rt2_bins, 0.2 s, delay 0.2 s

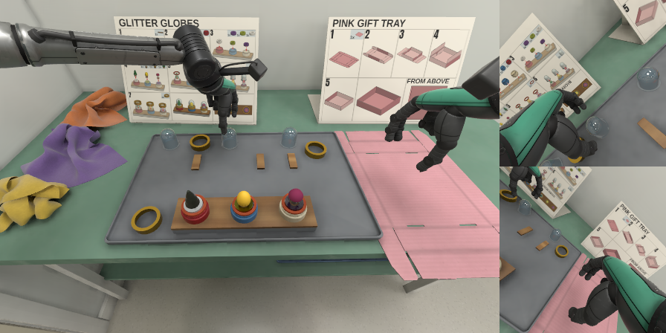R 453 -281 167, 0 0 -100, 99 13 0, 61, tips 15 9 124, 24 85 125, 6 85 126, -10 40 66, -21 39 59. L 640 56 95, -2 0 -100, -99 16 2, 61, tips 15 -9 124, 24 -85 125, 6 -84 125, -10 -40 66, -21 -39 59. Base. Head 0 35. Camera 181 -1 417, 68 0 -74, 0 -100 0

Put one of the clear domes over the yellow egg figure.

0 128 128 128 128 128 128 92 128 128 128 128 128 128 128 128 128 128 128 128 128 128 128 128 128 128 128 128 128 93 128 128 128 128 128 128 128 128 128 128 128 128 128 128 128 128 128 128 128 128
